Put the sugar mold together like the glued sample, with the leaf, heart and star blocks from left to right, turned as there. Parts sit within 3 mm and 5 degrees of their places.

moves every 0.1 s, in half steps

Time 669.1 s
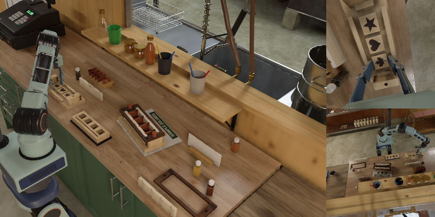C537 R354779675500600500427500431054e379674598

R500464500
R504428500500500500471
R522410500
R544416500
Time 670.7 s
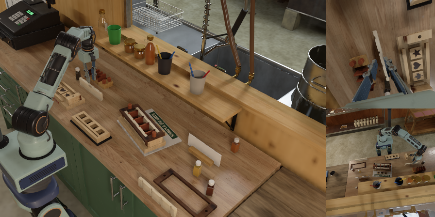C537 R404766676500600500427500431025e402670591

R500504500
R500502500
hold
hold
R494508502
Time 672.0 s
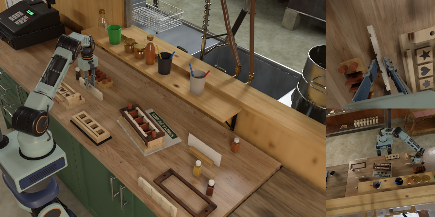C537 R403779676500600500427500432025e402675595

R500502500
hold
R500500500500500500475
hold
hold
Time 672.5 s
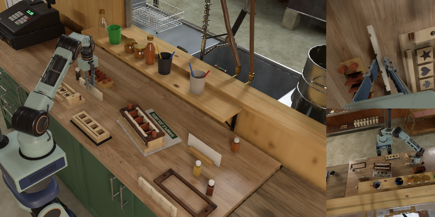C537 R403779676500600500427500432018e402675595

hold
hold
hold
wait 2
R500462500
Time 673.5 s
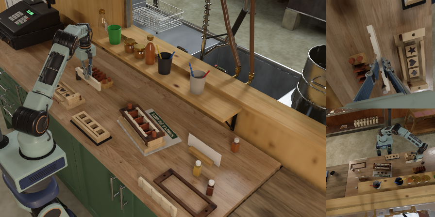C537 R400759675500600501427500432013e400666590

R416434470
R396464462
R384486458
R380506456
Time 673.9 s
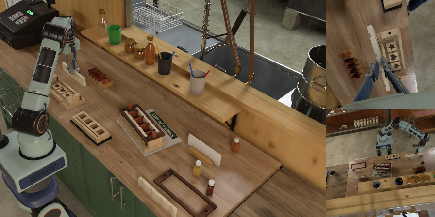C537 R379750667500600500427500432013e391656583

R386516460
R410530468
R438538476
R468536486
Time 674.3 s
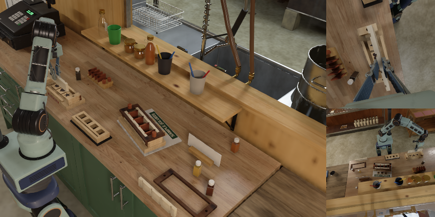C537 R359756660500600500427500432013e383653582

R488528496
R498520500
R500512500
R500506500
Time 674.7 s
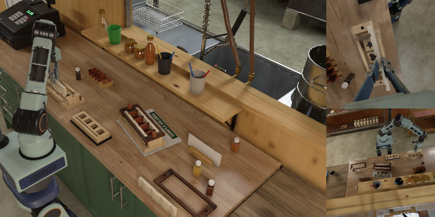C537 R357761659500600500427500432013e383654583

R500504500
hold
R500502500
hold
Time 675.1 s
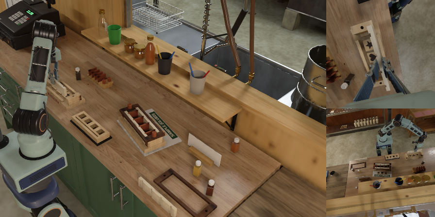C537 R357761660500600500427500432013e383655584

hold
hold
R502502498
R502504498502500498500
R502506500
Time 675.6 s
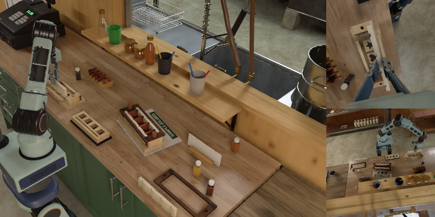C537 R358762659500600500427500432013e382654583

R500506500
R500506500
R500506500
R500510500
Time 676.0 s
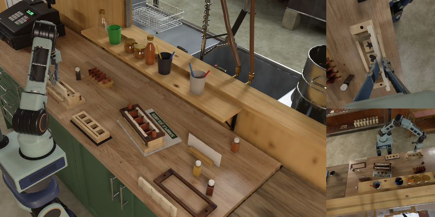C537 R358763659501600501427501432013e382655584

R500514500
hold
hold
hold
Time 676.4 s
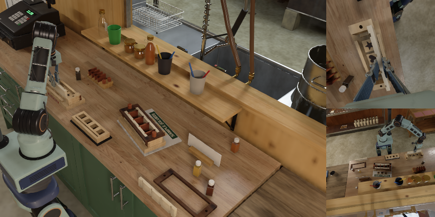C537 R358765659501600501427501432013e382655584

hold
R500510500
R500520500
R500522498
R500516498
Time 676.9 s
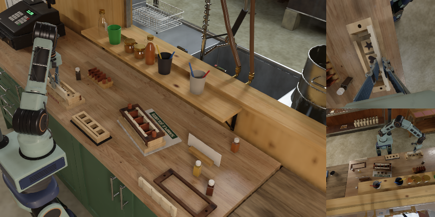C537 R358769659501600501427501432013e382657586

R500510500
R500510500
R500512500
R500512500
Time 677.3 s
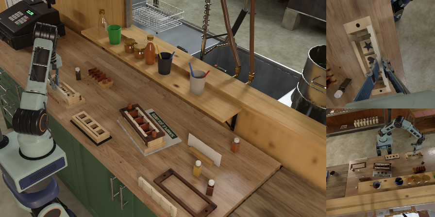C537 R358771659501600501427501432013e382658586

R500510500
R500508500
hold
hold
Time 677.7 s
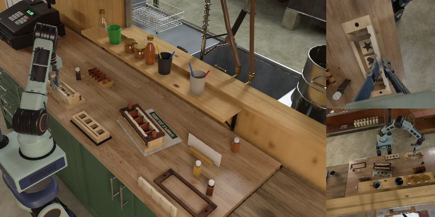C537 R358773659501600501427501432013e382658587

R500502500500500500511
hold
hold
hold
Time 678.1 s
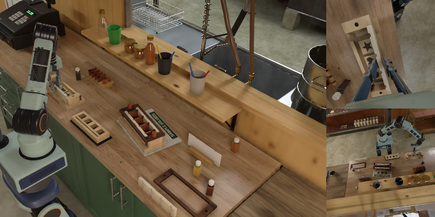C537 R358773659501600501427501432024e382658587

hold
hold
R500466500
R504434496
R520424476
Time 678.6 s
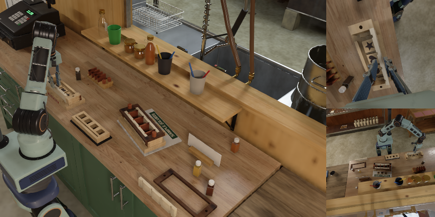C537 R358764658501600501427501432024e382655584

R540440450
R562460426
R576480408
R582492402
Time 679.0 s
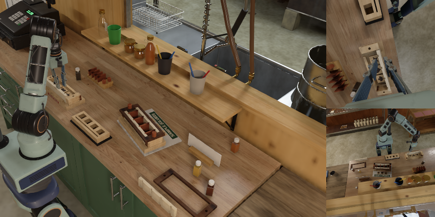C537 R373757642501600502427502432024e387643569

R580498402
R582500400
R582500398
R584500398
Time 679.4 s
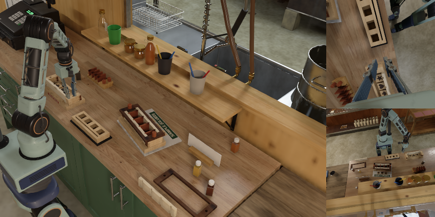C537 R391756620501600502427502432024e390634551

R582500402496498500500
R582500402
R582500400
R582500400
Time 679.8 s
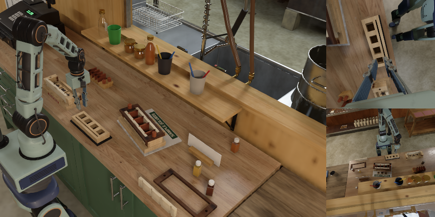C537 R409756598500600501427501432024e387629536

R582500402498500500500
R582500402
R582500400
R582500400
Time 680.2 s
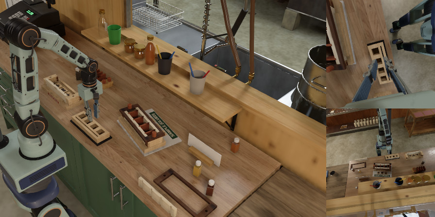C537 R426757576500600501427501432024e384628527

R584500402498500500500
R584500402
R584500402
R582500402
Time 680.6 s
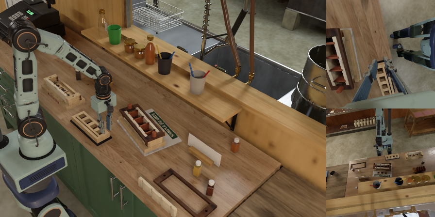C537 R445756555499600502427501432024e386628524

R586500400
R584502402
R586500400
R584500402
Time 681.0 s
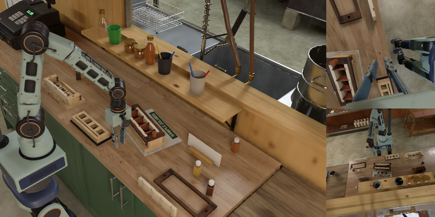C537 R463756533500600501427501432024e395629523

R586500400
R586502400
R586502400e568524474
R584500402498500500500
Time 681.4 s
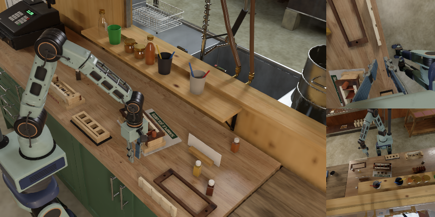C537 R481757512499600501427500431024e409633519

R584502400
R582508402
R578516406
R564526424
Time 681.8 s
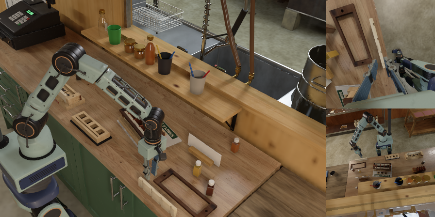C537 R498759491499600500427499431024e425642511

R548536446
R528534472
R512528490
R502518500
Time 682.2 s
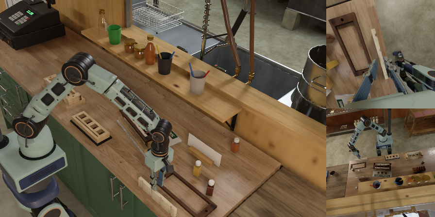C537 R503766485499600500427500431024e433648507

R500510500
hold
R500504502
R500502502
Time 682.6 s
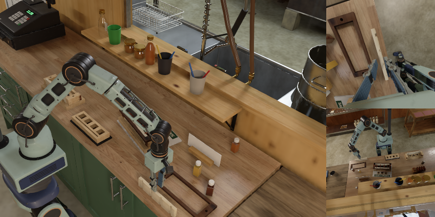C537 R503767485500600500427500431024e433648507

hold
hold
R500520500
R500542500500502500500
R500554500
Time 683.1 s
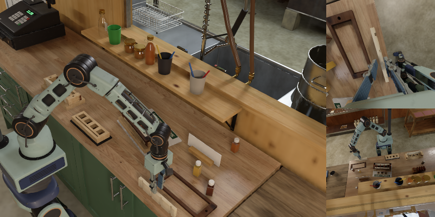C537 R503771485500600500427500432024e435650507

R500548500
R498536500
R500522500
hold
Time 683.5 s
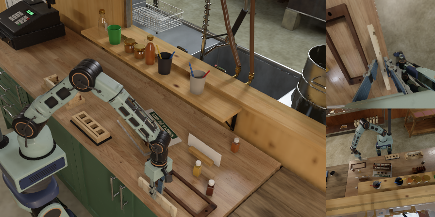C537 R503780485499600500427500432024e439654506

hold
R500500500500500500476
hold
hold
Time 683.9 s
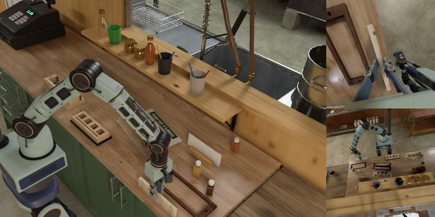C537 R503780485499600500427500432014e439654506

hold
hold
hold
R500462500
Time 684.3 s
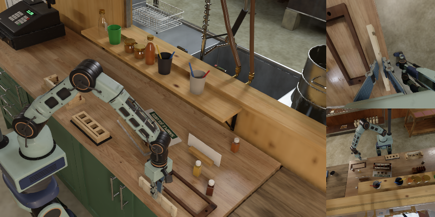C537 R503779485499600500427499432013e439654506

R500420500
R492394508
R484388520
R466408546
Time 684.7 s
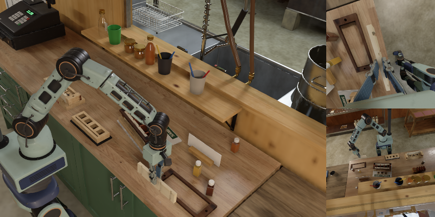C537 R501757488500600500426500432013e429645508

R448434572
R434464592
R428484602
R426498604
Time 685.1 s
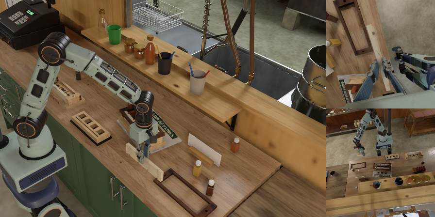C537 R486750508500600500427500432013e413635516

R426500602
R426500604502500500500
R424498606
R426498602
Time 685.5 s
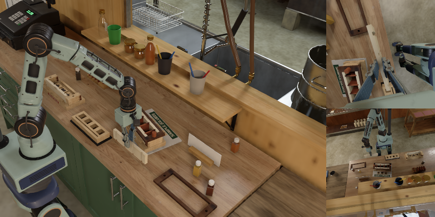C537 R472750528501600500426501432013e399630521

R428500602
R428500602
R426500604
R426500602
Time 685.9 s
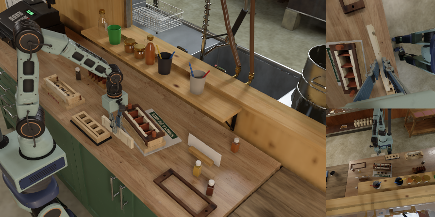C537 R454750553501600500426501432013e390628524

R426500604502498500500
R426500604
R426500602502500500500
R428500604
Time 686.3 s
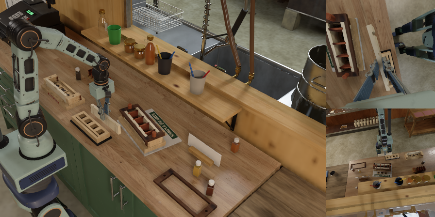C537 R437750576502600500427501432013e386628526

R428498604
R426500606
R428500606
R428500604
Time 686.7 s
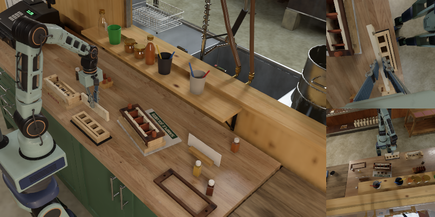C537 R421750598501600500427501432013e388629532

R426498606504500500500
R426498606
R426500604
R426500604
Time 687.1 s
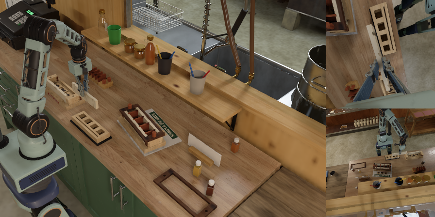C537 R405750621502600501427502432013e393632545

R428500604
R426500604
R426500604
R426500604
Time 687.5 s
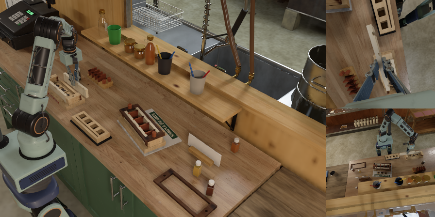C537 R389750644501600500427501432013e394640562

R428500602504500500500
R426508604
R430518598
R444530578
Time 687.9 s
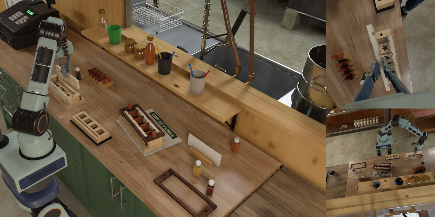C537 R373753665502600501427502432013e390653581

R462538554
R482536528
R494528512502500500500
R500518502
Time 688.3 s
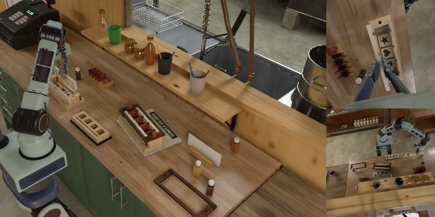C537 R369760671502600502427502432013e387661588

R502512500
R502506500
R502504500
hold
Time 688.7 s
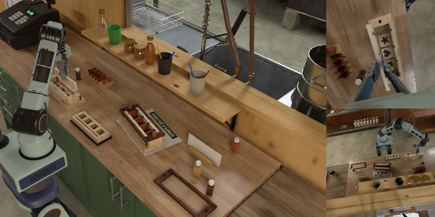C537 R369761671502600502427502432013e387661589

R500502498
hold
hold
hold
R502504500
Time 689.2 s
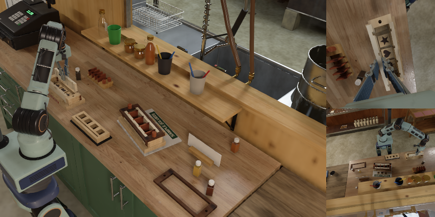C537 R369762671502600502427503432013e387661589

R502508500
R502508500
R500506500
R500506500
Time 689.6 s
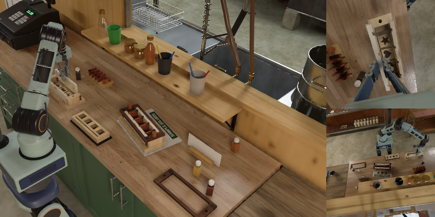C537 R369763671502600502427503432013e387662589

R500508500
R500510500
R500512498
R500508498
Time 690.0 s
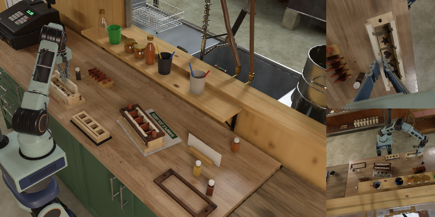C537 R369766670502600502427503432013e387662590

hold
R500500500
hold
R500502500
R500510500
R500518500
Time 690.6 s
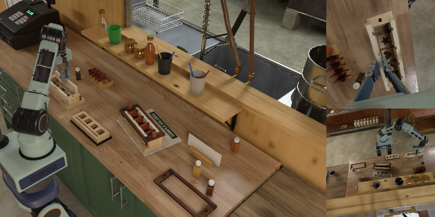C537 R370767671502600502427503432013e387663590

R498518500
R498514500
R500510500
R502510500
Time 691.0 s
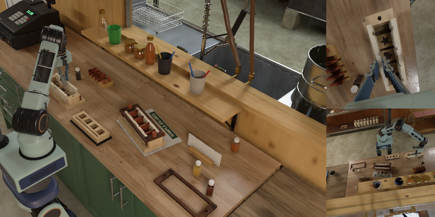C537 R369770671502600502427502432013e387664591

R500512500
R500512500
R500510500
R500506500
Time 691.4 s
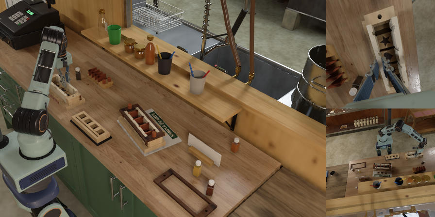C537 R369773671502600502427502432013e387665592

R500504500
R500502500500500500500
hold
hold
R500504500500500500511
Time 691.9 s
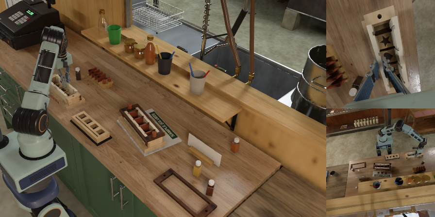C537 R369773671501600502427503432013e387665592

hold
hold
hold
hold
hold
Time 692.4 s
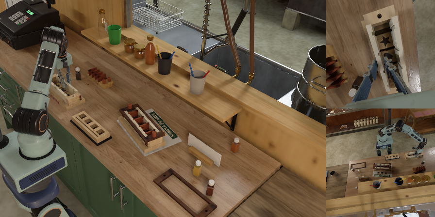C537 R369774671501600502427502432024e387665592

R502462500
R508428500500502500495
R534422496500510500500
R566438492500522500500
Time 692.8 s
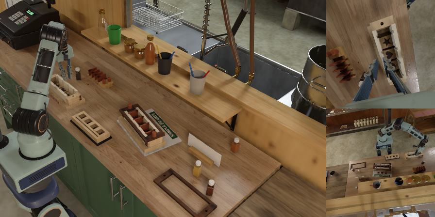C537 R372762670502600503425503434019e388661588

R600460490500548500500
R620482488500570500500
R628496488498578500500
R622498488498574500500
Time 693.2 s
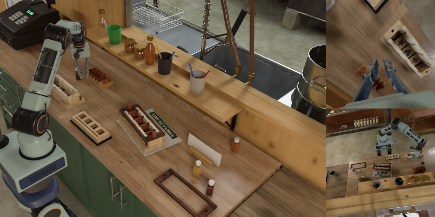C537 R400756668502600501402502481019e395657584

R596500490500556500500
R564500494500534500500
R532500496
R508500500500504498500
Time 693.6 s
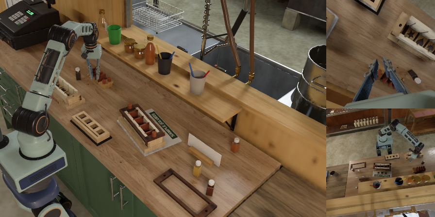C537 R412756666502600500400502504019e400659583

R500500500
hold
hold
B500502500
B500506500
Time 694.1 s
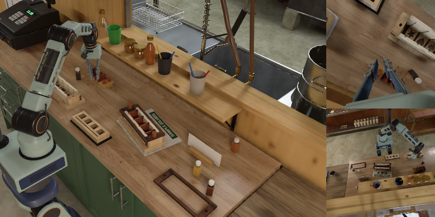C537 R412756667503600501400503504019e399658583

B500512500
B500516500
B500521500
B500524500
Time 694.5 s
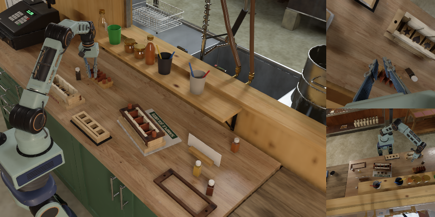C537 R407756671503600501400503504019e395658588

B500528500
B500530500
B500533500
B500536500
